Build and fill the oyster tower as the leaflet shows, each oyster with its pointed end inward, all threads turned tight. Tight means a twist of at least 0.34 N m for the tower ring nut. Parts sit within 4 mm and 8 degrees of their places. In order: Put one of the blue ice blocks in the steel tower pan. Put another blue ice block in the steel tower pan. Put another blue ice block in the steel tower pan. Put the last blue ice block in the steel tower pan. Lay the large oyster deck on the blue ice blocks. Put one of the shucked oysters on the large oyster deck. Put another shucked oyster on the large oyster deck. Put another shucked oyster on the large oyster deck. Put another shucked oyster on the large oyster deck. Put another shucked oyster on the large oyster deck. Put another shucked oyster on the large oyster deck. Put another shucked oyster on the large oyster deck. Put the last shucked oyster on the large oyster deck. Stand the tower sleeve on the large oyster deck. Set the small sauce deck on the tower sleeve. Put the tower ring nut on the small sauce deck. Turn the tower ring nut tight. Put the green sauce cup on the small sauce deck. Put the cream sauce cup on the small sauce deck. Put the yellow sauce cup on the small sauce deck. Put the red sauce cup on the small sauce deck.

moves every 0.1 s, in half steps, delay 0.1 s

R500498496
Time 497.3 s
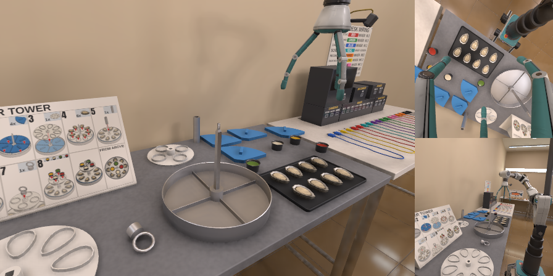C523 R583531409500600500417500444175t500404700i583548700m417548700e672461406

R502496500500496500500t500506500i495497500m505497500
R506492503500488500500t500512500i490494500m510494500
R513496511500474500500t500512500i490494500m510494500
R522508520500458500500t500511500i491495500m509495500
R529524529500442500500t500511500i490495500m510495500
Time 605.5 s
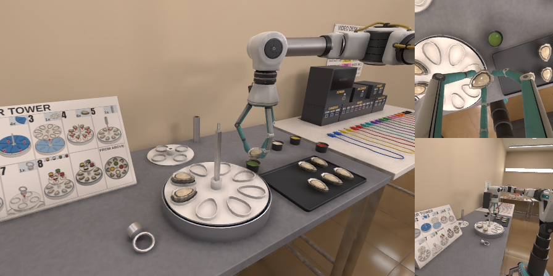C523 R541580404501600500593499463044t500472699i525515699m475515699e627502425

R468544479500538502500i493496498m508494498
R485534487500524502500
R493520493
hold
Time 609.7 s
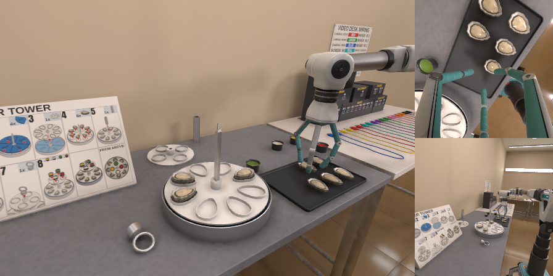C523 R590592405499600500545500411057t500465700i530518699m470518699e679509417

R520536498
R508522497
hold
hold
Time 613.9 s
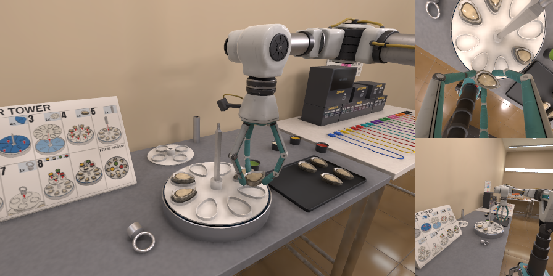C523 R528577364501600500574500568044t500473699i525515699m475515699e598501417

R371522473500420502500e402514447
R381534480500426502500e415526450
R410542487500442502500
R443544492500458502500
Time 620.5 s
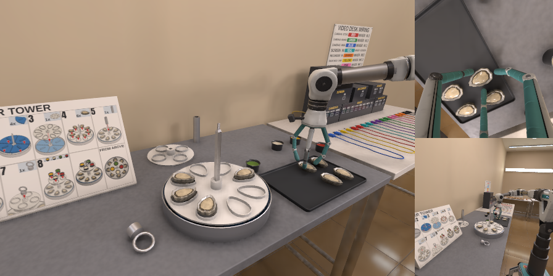C523 R597604435500600500549500587058t500465699i530518700m469518699e682512416

hold
R500502496500500500500
Rt500502500i497498500m502499500
Rt500505500i496497500m504498500
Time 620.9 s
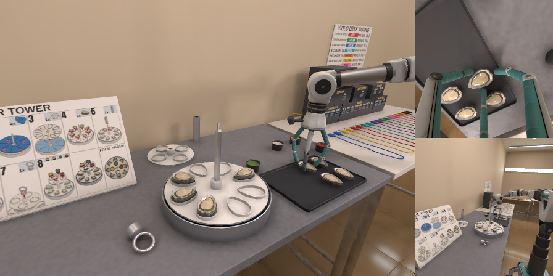C523 R597606435500600500549500587057t500465699i530518700m470518699e682512416

Ri495497500
Rt500504500m504498500
Rt500503499i495497499m504497499
Rt500507499i490494498m509495498
R500494498
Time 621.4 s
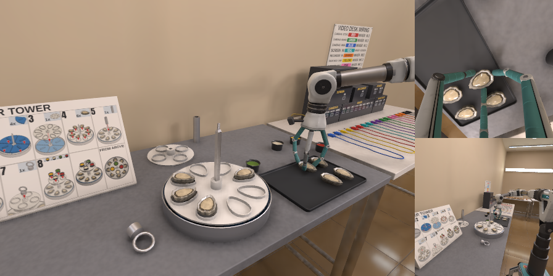C523 R597606435500600500549500587046t500471699i525515700m474515699e682512416

R500482498t500507499i492495498m508495498
R496466496
R481452494
R463444488t500506499i493496498m507496499
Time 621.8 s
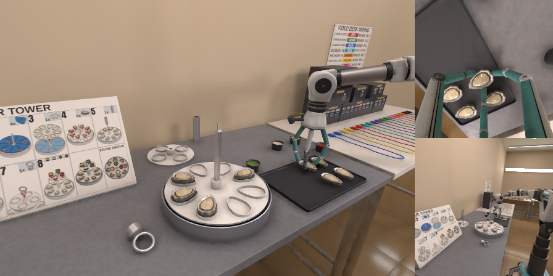C523 R597603435500600500549500587044t500471699i524514700m475514699e682512416

R432438481t500505499i494496498m506496499
R405432475e421480534
R385432471500502500500i495496499
R374436468t500504499m506497499
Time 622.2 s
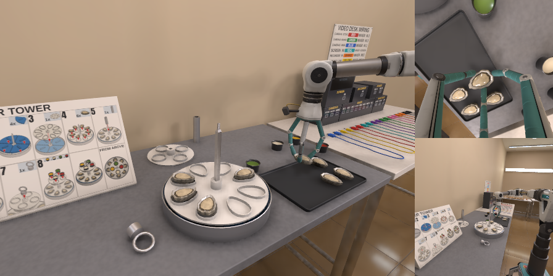C523 R587594432500600500549500587044t500471699i524514699m475514699e672509420

R368440467500504500500
R366446467m505496498
R364452465
R364456465502502500500
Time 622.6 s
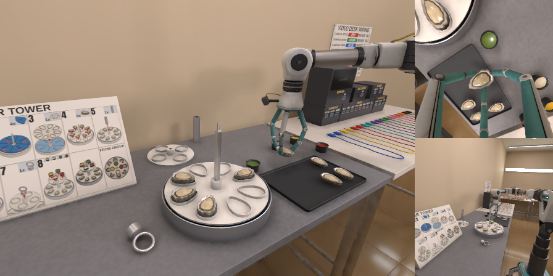C523 R567585428500600499551500586044t500471699i524514700m475514699e653506425

R362460464t500506499i493496498m506496499
R360464464502502502500t500507499i492495498m507496499
R358468464m507495498e362482492
R358474464500504502500
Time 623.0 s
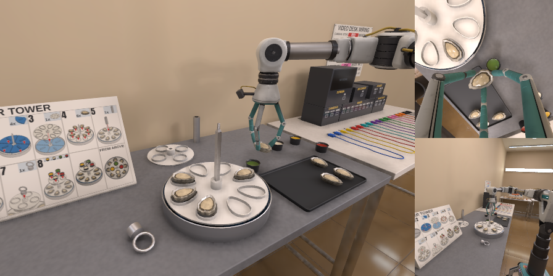C523 R546580423501600500551500586044t500471699i524514700m475515699e631504426

R358480464t500505498i494496498m506496498
R358488464t500504499i495496499m505497499
R358496464i496496499m504497499
R360504464502502502500t500506499i493495498m506495498
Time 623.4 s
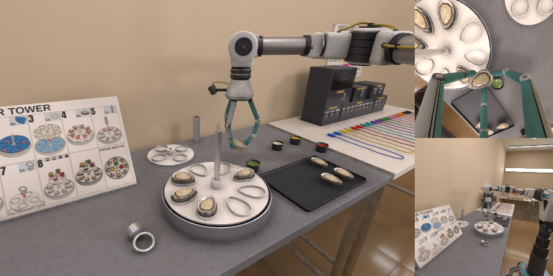C523 R524577418501600499553500585044t500471699i524514700m475514699e610502421

R368520465t500507499m507495499
R382532470502502502500i492495498
R413542477m507495498
R444542483i493495498
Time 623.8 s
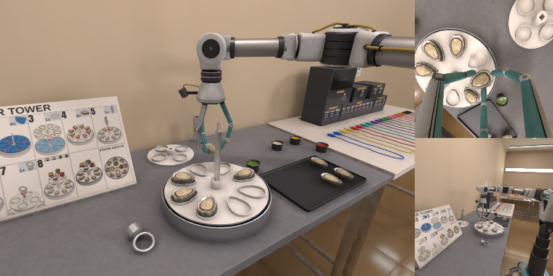C523 R504580413501600500553500585044t500471699i524514699m475514700e591505413

R473532491t500505498i495496498m506496498
R489518495t500504499i495497499m504497499
R496508496
Rt500507499i493495498m507495498
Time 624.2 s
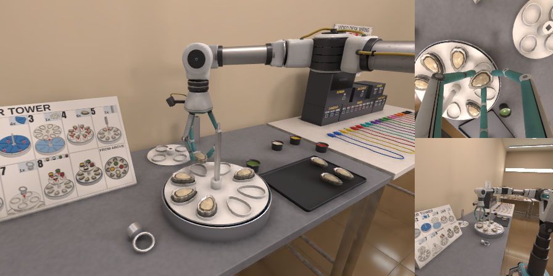C523 R499586412500600500554500584044t500471699i524514699m475514699e588507411

hold
hold
R499508494498500500500
R497520494498498498500
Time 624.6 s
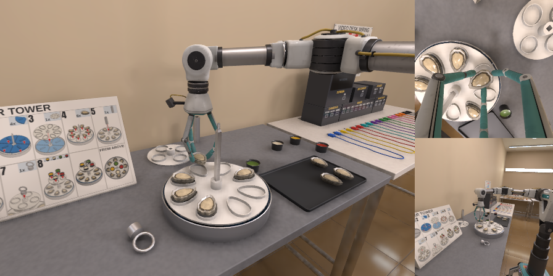C523 R498586412500600500554500584044t500471699i524514699m475514699e588508411

R497532494
R498538496
R500534496
R500530498t500505499i495496499m506496499
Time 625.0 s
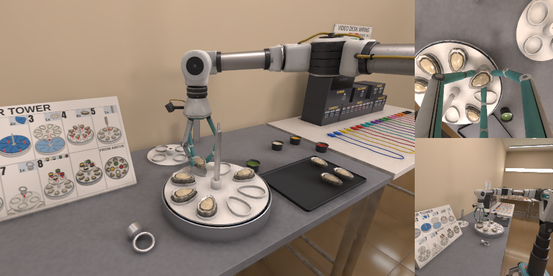C523 R498591411501600499553501585044t500471699i524514699m475514699e587511410

Rt500502500i498499500m502499500
R500510498500500500500t500499500i501500500m499500500
Rt500499500i501501500m499500500
R502500496t500498500i502501500m498501500
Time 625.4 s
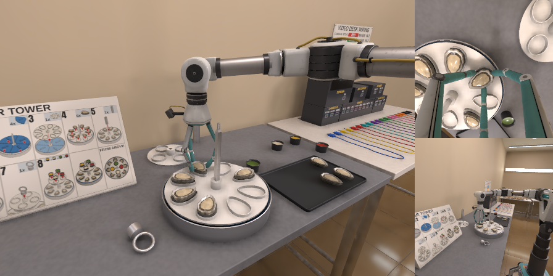C523 R498594411501600499553501585046t500470699i525515700m474515700e586512410

Rt500498500i502501500m498501500
Rt500497500i503501500m497502500
Ri503502500
Rt500498500
hold
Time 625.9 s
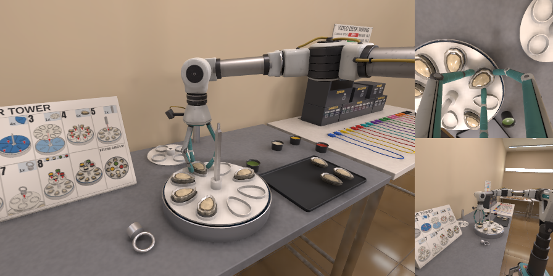C523 R498594411501600499553501585055t500466699i529517700m471517700e586512410

hold
Ri501500500
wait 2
R500480498t500499500i501501500m499501500
R504466498500504500500
R524456498500512500500m499501500
R552458499500524500500
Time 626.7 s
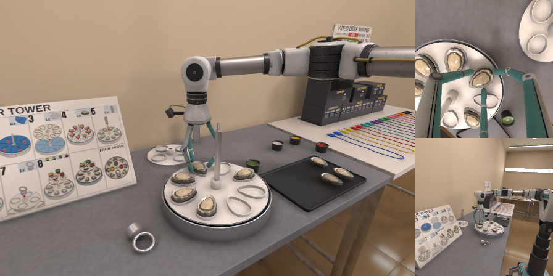C523 R498592411501600499554501584057t500465699i530518700m470517700e587510411

R593464501500540500500
R629470501500556500500
R653474501500570498500
R667480499500580498500e658480553
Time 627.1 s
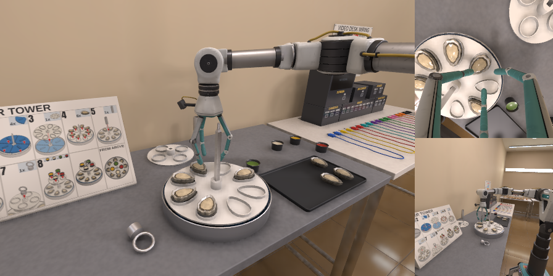C523 R512587412500600499570501571057t500465699i530518700m470518699e604507419

R673486499500588498500
R675490499500594498500
R677494496500598498500
R677496496500600498500
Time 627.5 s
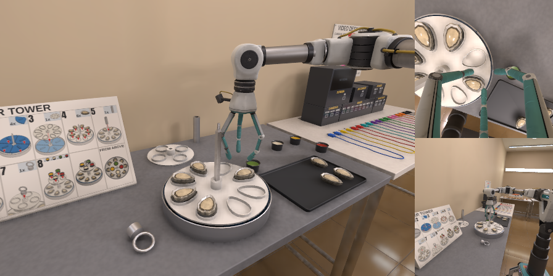C523 R538585413499600499595501532057t500465699i530518700m470518699e630505425

R675500497500600498500
R675502499500600496500
R675506499498600496500
R675510499498598498500
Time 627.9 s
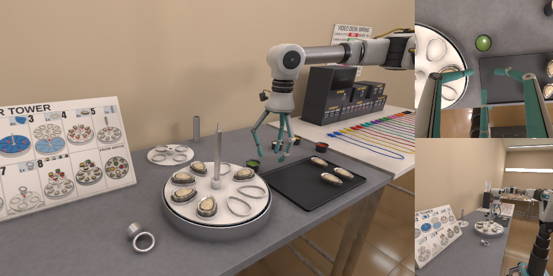C523 R565585413499600500598501480057t500465699i530518700m470518699e657506424

R675516499500594498500
R671524497500590498500
R658534496500582498500
R640546498500572498500
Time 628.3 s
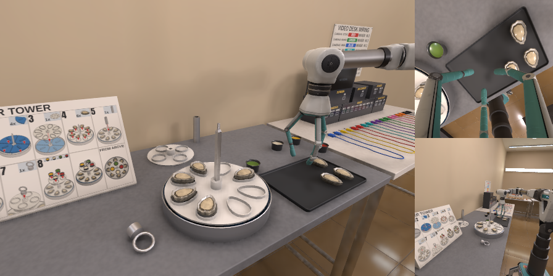C523 R592588414499600500576500435057t500465699i530518700m470518699e684509415

R606550497500554498500
R570548497500538498500
R536534496500522498500
R516522496
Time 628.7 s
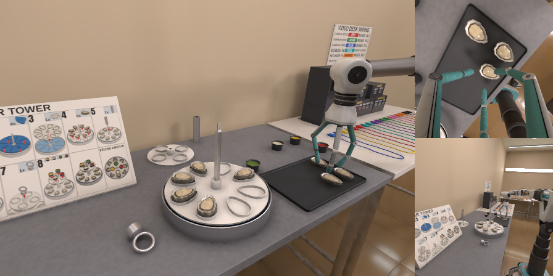C523 R608596414499600499555500416057t500465699i530518700m470518699e696511407

hold
hold
R500500498500502500500
R500498498
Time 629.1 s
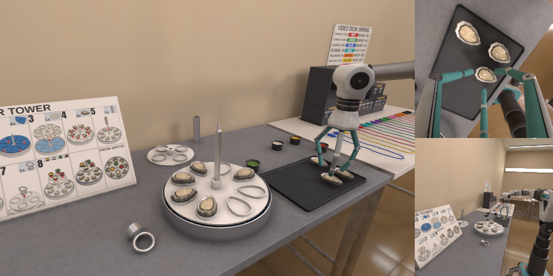C523 R609598414500600499552500414057t500465699i530518700m470518699e697511407

hold
hold
R498506498
R496518498502500500500
R496530498
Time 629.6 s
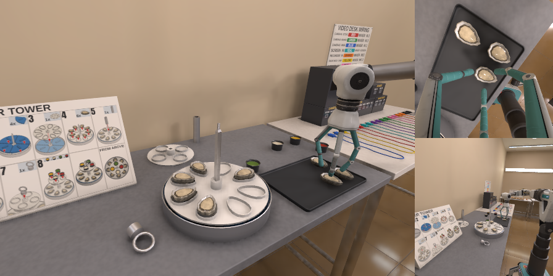C523 R609598414500600499551500414057t500465699i530518700m470518699e696511407

R498536498
R500532498
R500526498t500502500i498498500m502498500
R500516498t500505500i496497500m504497500
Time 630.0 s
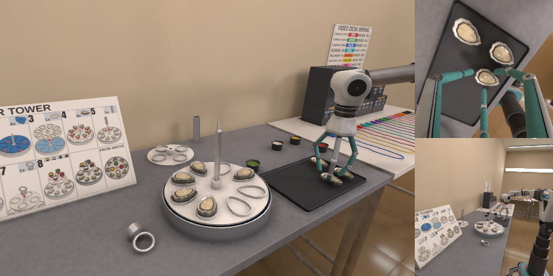C523 R609604414500600500551500414057t500465699i530518700m470518699e695512408

Ri496497500m504497500
Rt500504500i496498500m504498500
Rt500504499i494497499m506497499
Rt500506499i491495498m509495498
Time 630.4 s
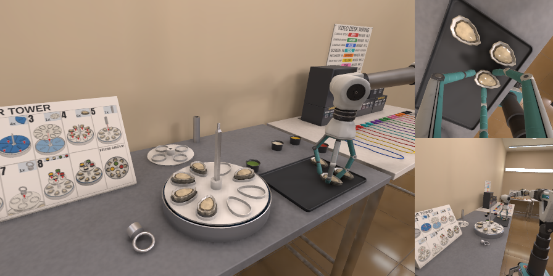C523 R609605414500600500551500414045t500471699i526514700m474514700e695512408

R500496496t500506499
R500482496t500506499i491495498m509495498
R495466494500496500500
R483452488500484500500i491496498
R468444477500466500500t500504499i492497498m508496498
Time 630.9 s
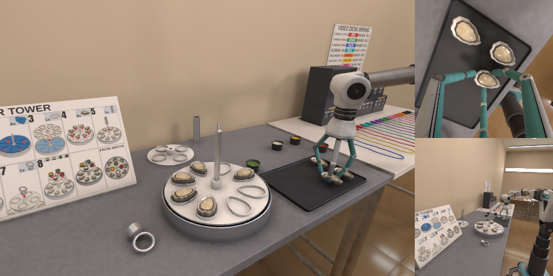C523 R609603414500600500552500415044t500472699i525514699m475514699e695511408

R446440463500446500500e461486528
R429438455500430500500i493497498e440484538
R418440448500418500500e426478546
R414446444500412500500i492496498e414480545
